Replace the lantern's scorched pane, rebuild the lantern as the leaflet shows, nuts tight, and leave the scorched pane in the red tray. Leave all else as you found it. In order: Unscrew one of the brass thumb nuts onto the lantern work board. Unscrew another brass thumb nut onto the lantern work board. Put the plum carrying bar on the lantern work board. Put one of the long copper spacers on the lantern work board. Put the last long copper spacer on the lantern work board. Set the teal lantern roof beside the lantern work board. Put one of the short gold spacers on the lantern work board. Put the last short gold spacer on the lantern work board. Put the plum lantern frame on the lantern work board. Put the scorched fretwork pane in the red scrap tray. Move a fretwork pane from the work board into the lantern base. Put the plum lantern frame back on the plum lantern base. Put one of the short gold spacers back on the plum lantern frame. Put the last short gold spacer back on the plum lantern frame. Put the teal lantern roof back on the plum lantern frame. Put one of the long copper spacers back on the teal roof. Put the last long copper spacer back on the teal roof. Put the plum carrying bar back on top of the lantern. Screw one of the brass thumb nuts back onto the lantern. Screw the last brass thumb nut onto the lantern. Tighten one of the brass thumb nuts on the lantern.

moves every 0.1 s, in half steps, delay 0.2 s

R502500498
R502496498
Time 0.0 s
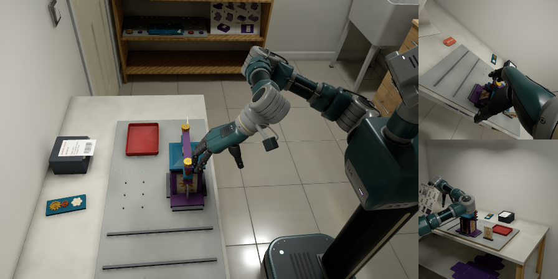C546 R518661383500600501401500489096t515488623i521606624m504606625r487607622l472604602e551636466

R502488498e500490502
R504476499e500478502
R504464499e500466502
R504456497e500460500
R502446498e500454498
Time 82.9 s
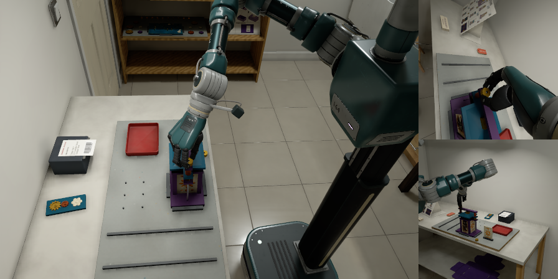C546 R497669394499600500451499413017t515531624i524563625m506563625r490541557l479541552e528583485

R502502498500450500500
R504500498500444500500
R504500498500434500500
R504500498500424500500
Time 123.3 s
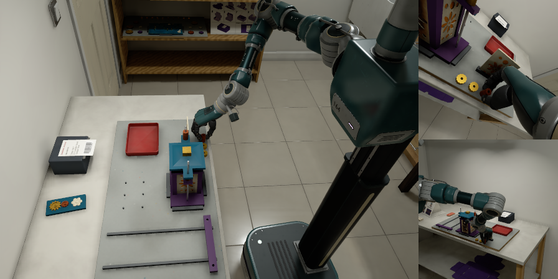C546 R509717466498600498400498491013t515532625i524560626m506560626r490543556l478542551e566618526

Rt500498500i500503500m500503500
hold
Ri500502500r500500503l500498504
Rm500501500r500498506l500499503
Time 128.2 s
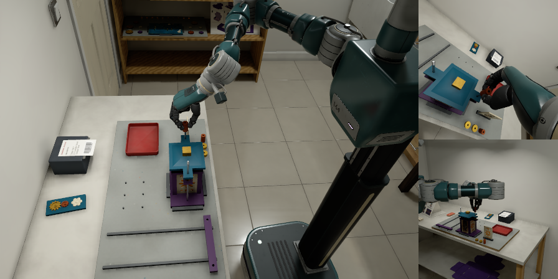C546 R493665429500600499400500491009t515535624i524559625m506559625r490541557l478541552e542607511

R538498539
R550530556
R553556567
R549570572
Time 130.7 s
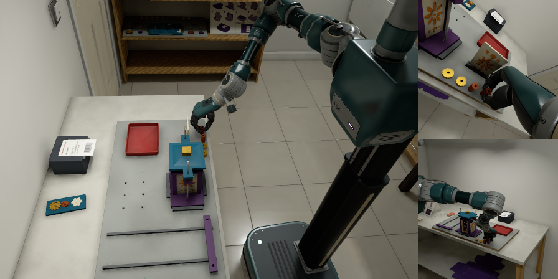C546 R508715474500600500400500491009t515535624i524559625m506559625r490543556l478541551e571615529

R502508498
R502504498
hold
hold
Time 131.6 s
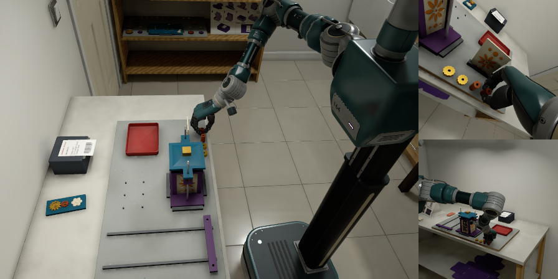C546 R508717475499600500401499490010t515534624i524559625m506560625r490543556l478541551e570616529

Rt499498500i500502500m500503500
Ri500502500
Rm500501500
Rt500499500r500500503l501498503
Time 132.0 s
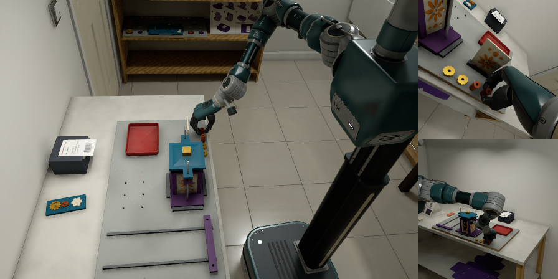C546 R508717475499600500401499490015t515532624i524562625m506563625r490543556l478541551e570616529

R502494498t500495500i500505500m500504500r500497506l500498505
R502484498t500491500i499509500m500508500r500499504l500499504
R502474498r500498505l500499505
R502468500r500499505
R502456498i500501500r500498503l501500503
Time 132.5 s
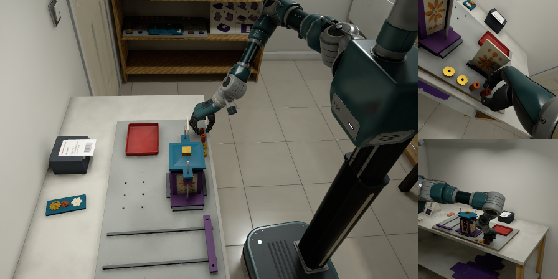C546 R508715474499600500401499490028t515526624i524568625m506568625r490541561l478540555e572615529

R501436494r500500502
R503414488
R504396480l500500501
R505390471
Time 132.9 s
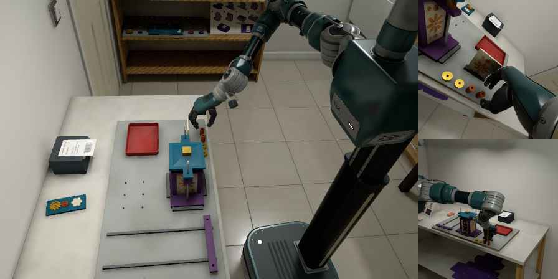C546 R508705474499600500400499490033t514523624i524571625m506571625r490540565l479539559e578612531

R505390463
R504392457
R503396449
R503398443
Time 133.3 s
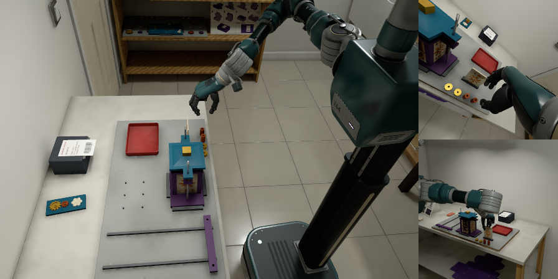C546 R509683468499600500400499490033t514523624i524571625m506571625r490540566l479539560e583609533

R502402436
R501406432
R497412426
R492416420
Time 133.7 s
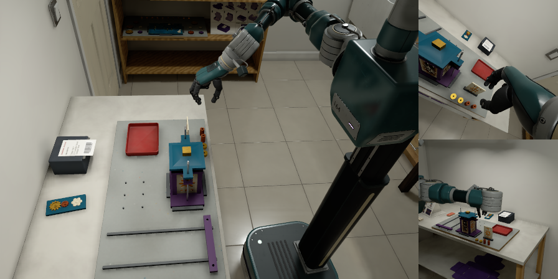C546 R509663457499600500401499490033t514523624i524571625m506571625r490540566l479539560e574608530

R488422413
R481434405e396458440
R472450400e397452430
R467472403e406462423
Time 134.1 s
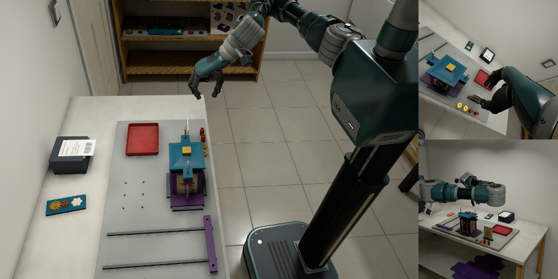C546 R507646441499600499401499490033t514523624i524571625m506571625r490540566l479539560e554604520

R465502407500500498500
R464534419
R467566433
R475592450
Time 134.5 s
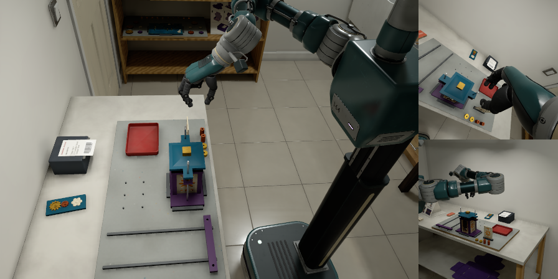C546 R500643421500600500400500490033t514523624i524571625m506571625r490540566l479539560e536599504

R483606467e475546468
R492606481500500502500
R497598490
R502582496
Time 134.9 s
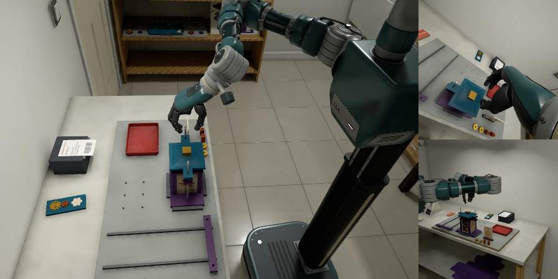C546 R495661412500600500400500490033t514523624i524571625m506571625r490540566l479539560e530608496

R502562498
R504540498t501505500i500496500m500495500
R504520498
R502506500t500505500i500495500m500495500
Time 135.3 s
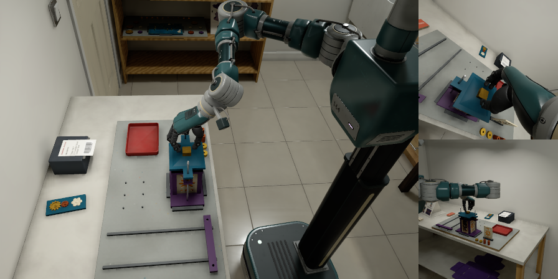C546 R494677411500600500400500490033t515523624i524571625m506571625r490540566l479539560e530615495

Rt500504500i500495500m500496500
Rt500506498i500498499m500498499l500500499
Rt501513496i499495498m500495497r500500497l500500497
Rt502519494i499493498m500492497l501500497
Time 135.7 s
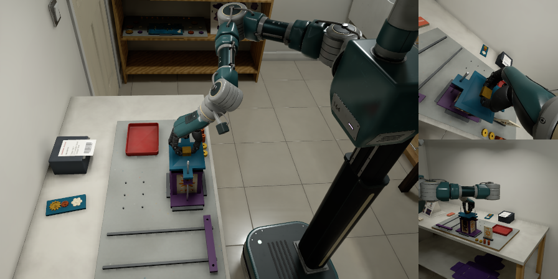C546 R494678411500600500400500490023t515527625i524565626m506565625r490540566l479539560e530616495

Ri499492498m500492497r500500497
Ri499491498m500491497r500500497l501501498
R502496498l501501498e498490498
R502484498r500500497l500500498
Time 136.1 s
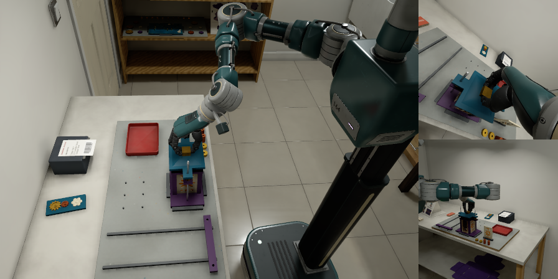C546 R494678411500600500400500490021t515529624i524565625m506566625r490540563l479539556e530616495

R504470496m499491497r500500497l500500498
R504458498
R504456498r500501497l500501498
R502456498
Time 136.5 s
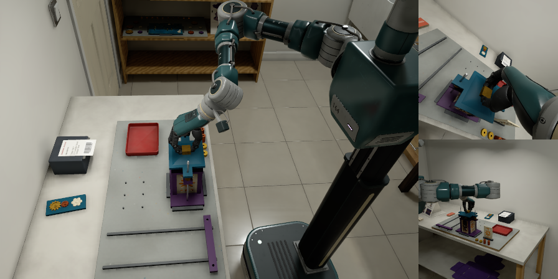C546 R494675411500600500400500490021t515529624i524565625m506565625r490540559l479540554e530613496

R502456498
R502456498r499501499l500501499
R502460498
R502472498
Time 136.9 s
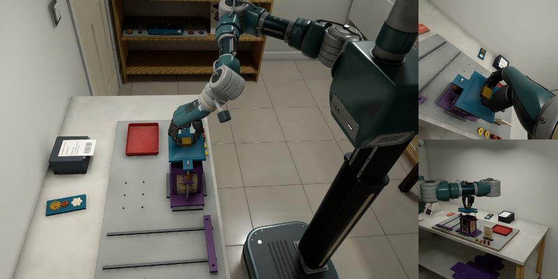C546 R494666411500600500400500490021t515529624i524565625m506565625r490541557l479541552e530609496

R502486498r500502499
hold
R502496498
hold
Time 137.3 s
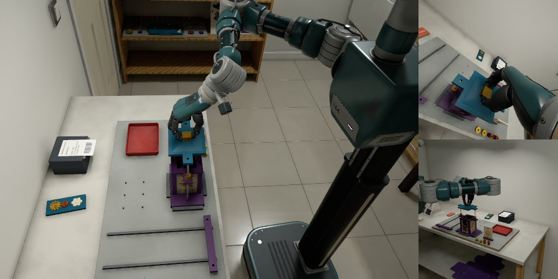C546 R494661411500600500400500490021t515529624i524565625m506565625r490543556l478542551e530608496

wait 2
R491492489
R477488474e486488479
R455488454
R440496436
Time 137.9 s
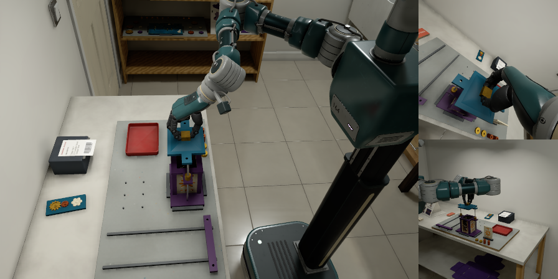C546 R492660409500600500400500490021t515529624i524565625m506565625r490543556l478542551e528607494

R430506424
R432514418500500502500
R438524416e467510411
R443530411498498504500
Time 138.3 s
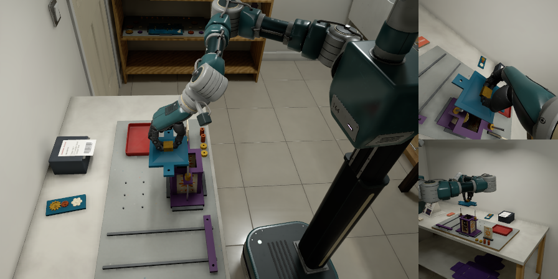C546 R479661395500600500400500490021t515529624i524565625m506565625r490543556l478542551e521607479

R451538410
R457548412
R464556413
R470564416
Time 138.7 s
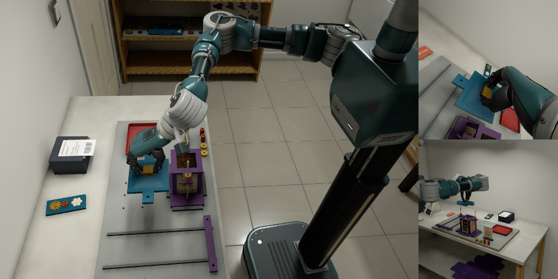C546 R468668377499600500401499489021t516529624i524565625m506565625r490543556l478542551e517612460

R476574422e503542407
R481582429500500504500e509544411
R486590441e517552422
R491598451e523558429
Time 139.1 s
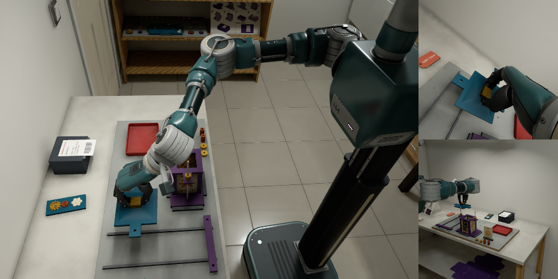C546 R462683361499600500401499489021t516529624i524565625m506565625r490543556l478542551e517620441

R495600464e526560437
R498596476e529558449
R501580488t500517495e526554461
R502558496e524546478
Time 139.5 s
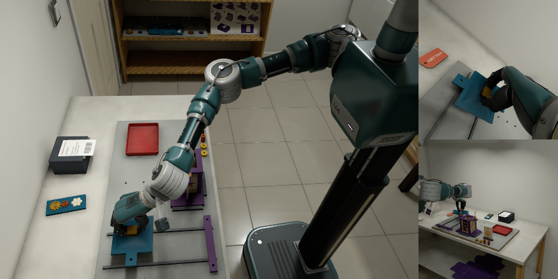C546 R460702354498600500401498489021t516529624i524565625m506565625r490543556l478542551e522631428

R504532500e517536490
R504514500e512524495
R502504500e508516495
Re508512497
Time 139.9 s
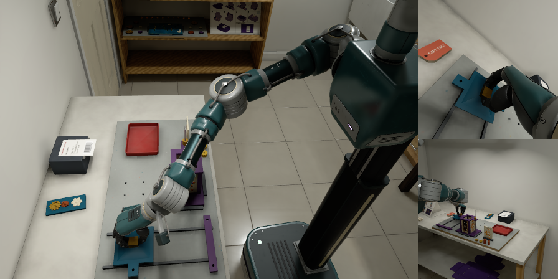C546 R460711353498600500401498489021t515529624i524565625m506565625r490543556l478542551e525638426

hold
R502500502
hold
hold
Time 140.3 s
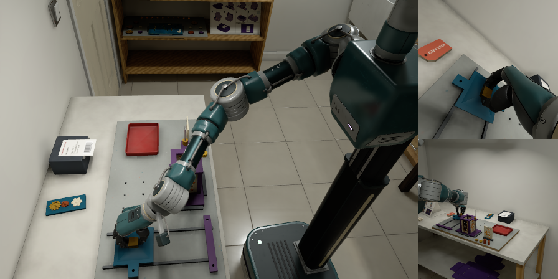C546 R460711353498600500401498489021t515529624i524565625m506565625r490543556l478542551e526640426

hold
R504504500498502500500
R502512502
R502514502498502500500
R502508500
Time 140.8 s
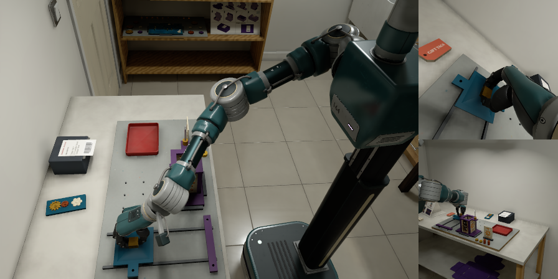C546 R460713353498600499401498490021t515529624i524565625m506565625r490543556l478542551e526641426

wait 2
Rt501513496i499493498m500493497
Rt500504499i500498499m500498499
Rt500499500i500501500m500501500
Rt500499500i500501500m500501500
Rt500498500i500502500m500502500
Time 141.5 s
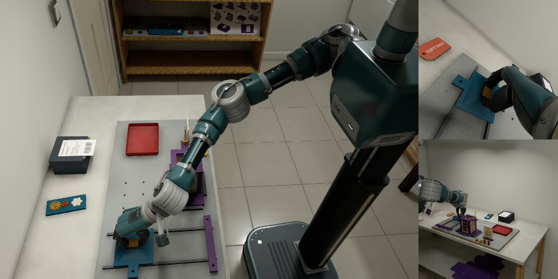C546 R459714353498600499400497491024t515527624i524566625m506566625r490543556l478542551e527641425

Ri500502500m500502500
R504498500t500498500i500503500m500503500
R504484500t500498500m500504500
R502464500t501502501i500498501m500499501r500497510l501497508
R508440501t501503500i500498500m500498500
R516426502t501508499i500496499m500496499r500499506l500499505e479464528
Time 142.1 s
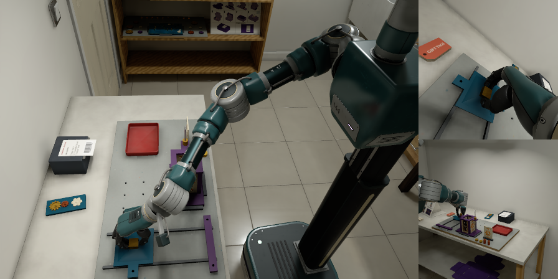C546 R460711353498600499400497491029t515525624i524569625m506570625r490542558l478541553e526640426

R532412503t500501500i500498500m501500500r500500503l500500502e475456537
R545406504t500503500i500497500m500499500r500500501
R555404507t500497501i500500501
R559406510502500498500m500499500
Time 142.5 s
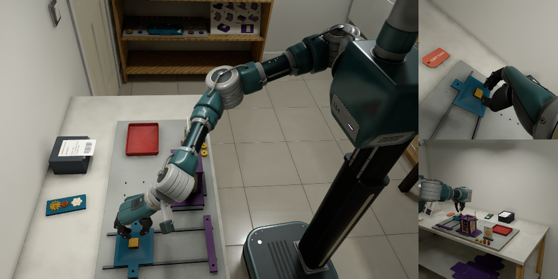C546 R465694354497600499400497491021t515530624i524565625m506567625r490540566l479539559e521632434

R562408514i500501500e485458534
R564408516e487456533
R564410522e489458535
R565414530e492460539
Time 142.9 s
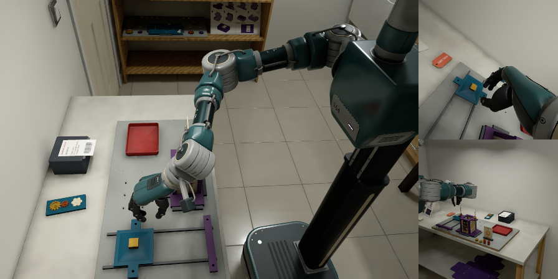C546 R477676357497600499400497491023t515528625i524565626m506566625r490540566l479539559e518624442

R562420542
R557424551502500496500
R550434565
R546448578
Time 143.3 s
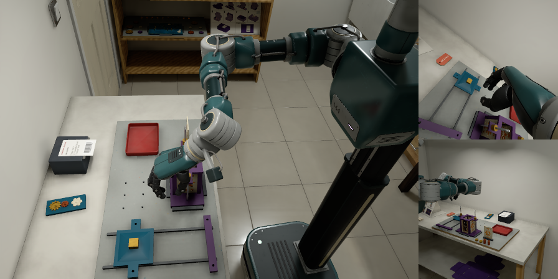C546 R489659365498600499400498491023t515528625i524566625m506566625r490540566l479539559e516617452

R534476585
R524506584e516502583
R513542575e520514580
R508566564502500498500e523528570
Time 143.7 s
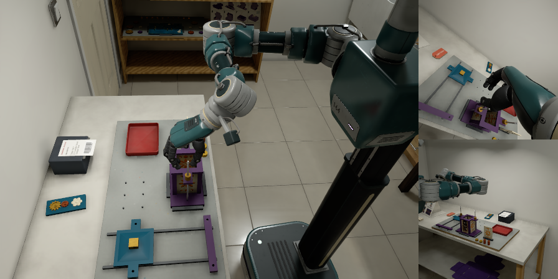C546 R496654382499600499400499491023t515528625i524566625m506566625r490540566l479539559e518615467

R506590546
R505600530
R506598516
R503584508
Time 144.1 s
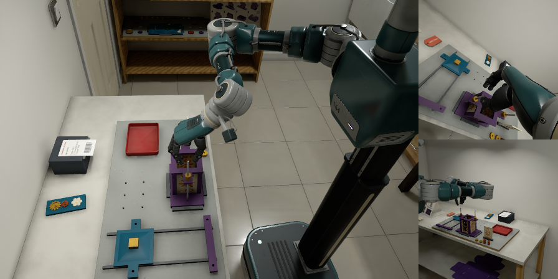C546 R497670392500600500400500490023t515528625i524566625m506566625r490540566l479539559e522623478

R502564502e508528503
R504548500t500504500i500497500m500498501
R502526498t500506500i500495500m500496501
R504512498i500495500m500495500
